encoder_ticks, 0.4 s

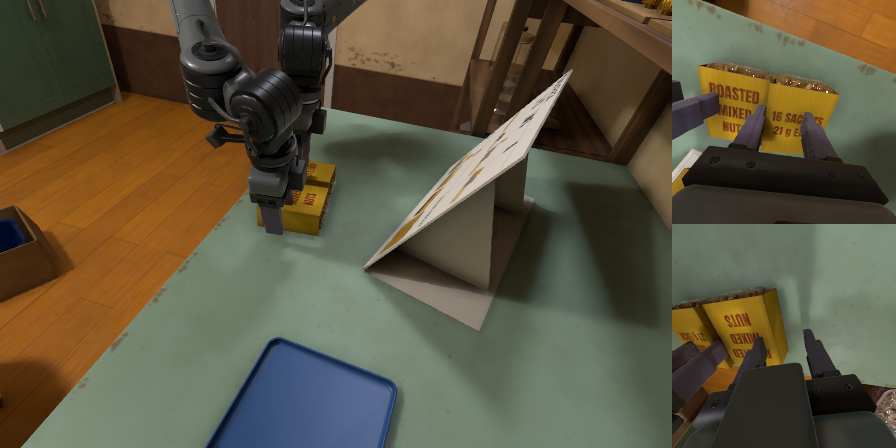R joints -1 -4 2 76 -40 -85 -18, 350 -146 47, -20 13 -97, 81 -54 -24, 54. L joints -7 -5 -56 79 37 -73 76, 242 -74 61, 5 -3 -100, -83 55 -6, 50. Torso joints 662. Base. Camera 825 -298 432, -68 37 -63, 42 90 8
2036,2000,2067,2912,1597,1079,1840,54,1966,1987,1415,2946,2468,1218,2908,50,662,0,0,2048

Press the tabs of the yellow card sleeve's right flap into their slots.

2032,2007,2055,2914,1603,1088,1845,54,1962,1987,1416,2943,2466,1227,2909,49,662,0,0,2048
